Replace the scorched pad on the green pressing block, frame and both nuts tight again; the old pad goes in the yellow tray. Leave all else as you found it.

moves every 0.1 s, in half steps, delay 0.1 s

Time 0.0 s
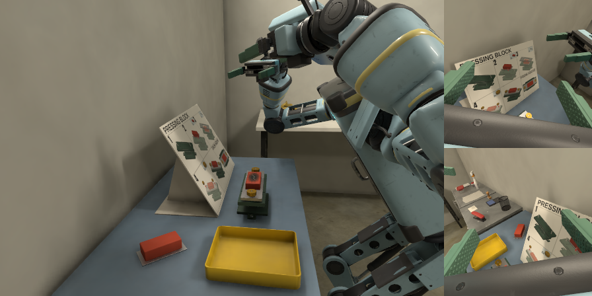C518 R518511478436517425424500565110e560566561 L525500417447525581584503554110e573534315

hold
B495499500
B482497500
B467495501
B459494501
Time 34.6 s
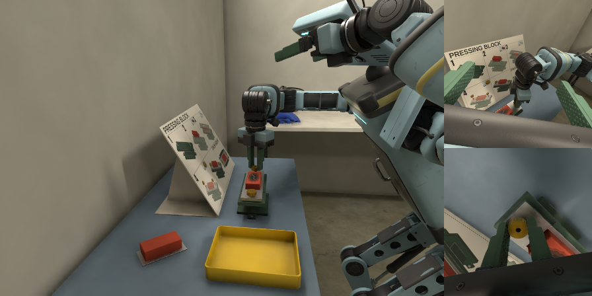C518 R526585464501600500572499431024e563540531 L544500415447525581584503554110e593534313

hold
hold
R500490500 L490524503492500491460
R500480500 L481552508482498481460
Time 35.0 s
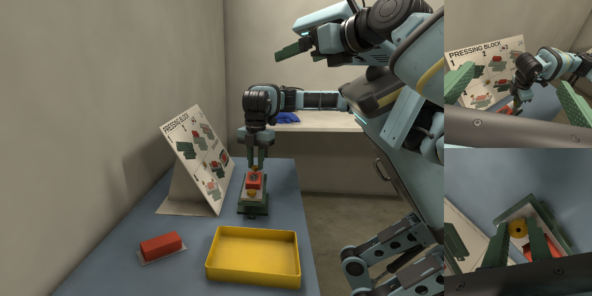C518 R526585464500600500583500444024e563540531 L544500415447525581584503554110e593534313

R500470500 L473578512474496472460
R500464500500502500500 L467594513467494467460
R503468502500512500500 L465600513464494464469
R508480509500526500500 L466600511464492464500
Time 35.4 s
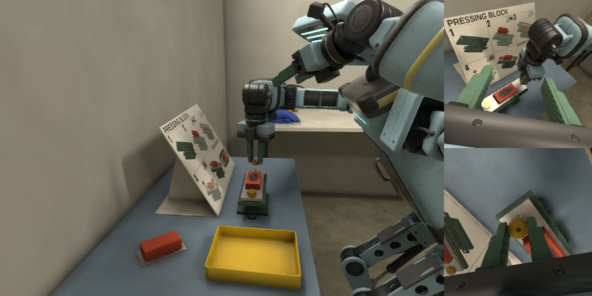C518 R526579464500600500583500444024e563536530 L538516417453550573583496556059e594522315

R522492524498544499500 L466600511464490464500
R538502540498560499500 L464598510463490466500
R546512551500570500500 L467598510462490468500
R548518553500574500500 L468596508462490468500
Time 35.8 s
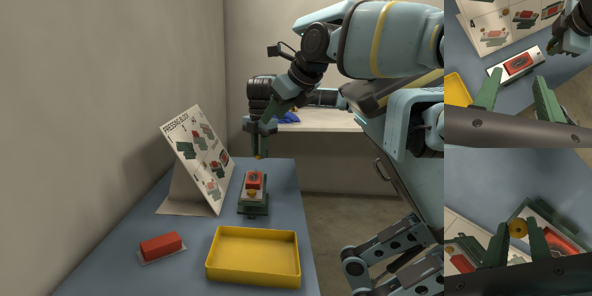C518 R531577469500600500560500420024e564536537 L530539419466579552577491563042e590499326

R542530543500574500500e520512556 L468594508462488468500e421442598
R533542533500574497500e517516544 L467594507461488469500e406476594
R520556520500574497500 L468590508461488472500e399508584
R508568509500572500500 L472580506466488476500e406530571
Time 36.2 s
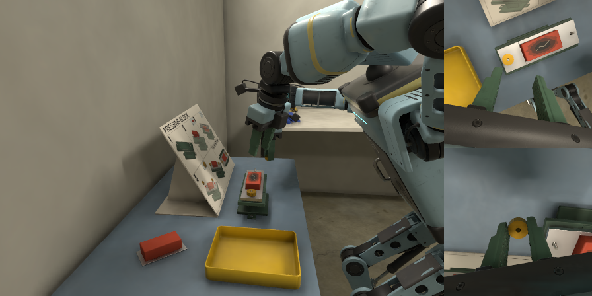C518 R540583479500600500508500400024e568539549 L523560421486596523569493572042e573486347

R503568502500568500500 L479560504474492482500e429534551
R501562498500560500500 L486542502481494488500e453530534
R501548498499548502500 L494520501e476516517
R500536500499536502500 Le493504505
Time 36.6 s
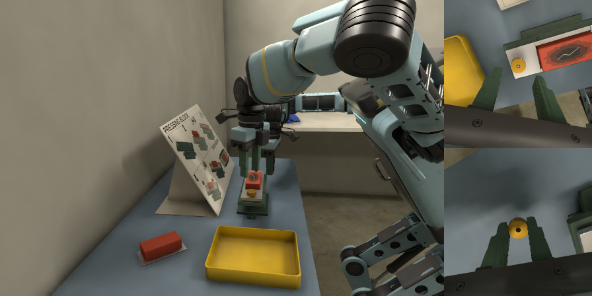C518 R542598480501600500458500409024e569547551 L519574422500600501564499577042e556493359

R500528500500520500500 L500500500500500500500
R500524500500508500500
hold
hold
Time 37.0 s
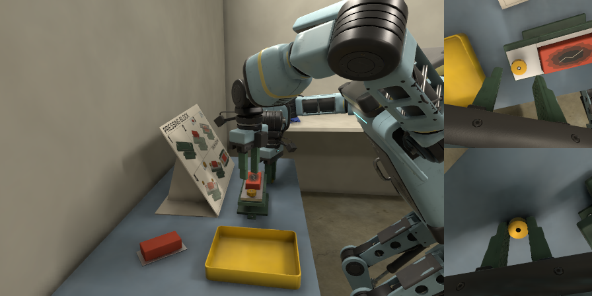C518 R542605480500600500442500418024e570550551 L518575422500600500563500577042e555494360

R500500500
hold
R500500500500500500518 L500502500500508500500e497508495
L503514500500542500500e481546475
L504526498500578500500e473566469
